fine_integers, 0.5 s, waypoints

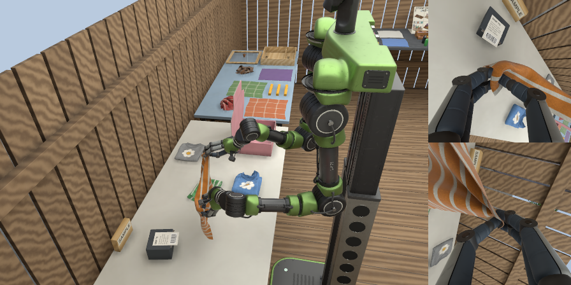R 536 20 423, 93 19 -32, 22 40 89, 0, tips 0 -4 145, 12 0 147, -12 3 147. L 507 215 275, 57 -18 -80, 46 -74 49, 0, tips 0 4 142, 12 -8 144, -12 -7 144. Base. Camera 152 1161 1299, 24 -79 -56, -97 -24 -7
53550,2016,42287,9776,17571,9439,0,0,-427,14511,1151,-1,14672,-1152,349,14668,50732,21487,27484,25331,8634,7087,0,0,428,14165,1151,-781,14441,-1152,-728,14448,0,0,0

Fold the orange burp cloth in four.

53978,4107,45052,7736,18125,8134,0,0,2095,12917,1151,-2007,13457,-1152,-1666,13568,50537,18878,24873,24948,7755,7077,0,0,-1122,13338,1152,683,13747,-1152,743,13741,-2,-11,1
